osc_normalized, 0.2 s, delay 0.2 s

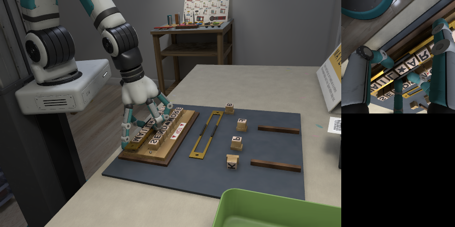R 378 -158 35, 18 1 -98, 94 -30 17, 37, tips 0 -27 132, 96 -31 142, 15 22 133, -15 22 133, -96 -34 141. Base. Camera 524 -822 408, -12 89 -45, 99 8 -10

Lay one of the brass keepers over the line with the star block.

[-0.001, 0.001, -0.003, 0.000, 0.000, 0.000, 0.53, 0.000, -0.027, 0.010, 0.000, 0.000, 0.000, 0.002, 0.017, 0.012, -0.003, 0.022, 0.009, -0.008, -0.014, -0.006, 0.000, 0.000, 0.000]
